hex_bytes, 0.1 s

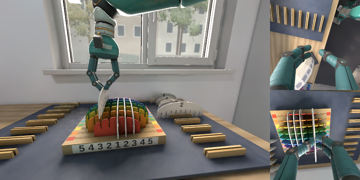R -104 51 315, -8 100 -2, -99 -8 -14, 0, tips 0 -8 145, 12 8 146, -12 7 147. L -437 -40 147, -1 100 6, 25 6 -97, 20, tips 0 19 145, 12 -18 147, -12 -18 147. Base. Head 12 12. Camera 219, 0 21 98, 100 0 0

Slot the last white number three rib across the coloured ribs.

8007FB846800800800FFF800800800800800800800800800800800800800800800D73800800800800800800800800800800800800800800
